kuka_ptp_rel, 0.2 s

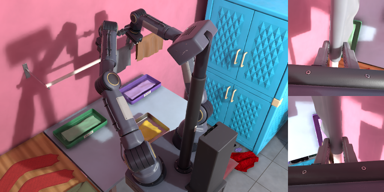R joints -14 33 -13 52 -14 75 -89, 632 -244 482, 35 0 -94, 94 3 35, 23. L joints -25 61 47 28 -68 96 -51, 626 -50 482, 34 0 -94, -94 -2 -34, 26. Torso joints 590. Base. Camera -486 721 1351, 54 -53 -65, -69 -72 2

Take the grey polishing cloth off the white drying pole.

R: PTP_REL {A1 0.12, A2 -0.06, A3 0.06, A4 -0.07, A5 0.12, A6 0.06, A7 -0.10}
R: GRIP(20.1)
L: PTP_REL {A1 0.02, A2 0.05, A3 0.01, A4 -0.05, A5 0.02, A6 -0.08, A7 0.01}
L: GRIP(22.6)
